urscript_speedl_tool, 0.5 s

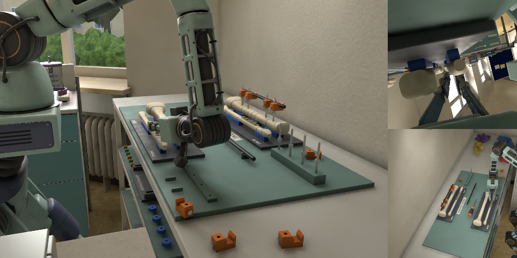R -103 276 938, -49 21 85, -87 0 -50, 16. Base. Camera 357, 0 29 96, 100 0 0

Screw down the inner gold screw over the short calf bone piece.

speedl(in_tool([-0.074, 0.000, -0.008, -0.15, 0.38, -1.20]), a=5)
rq_move(210)
set_base([0.000, 0.000, 0.000])
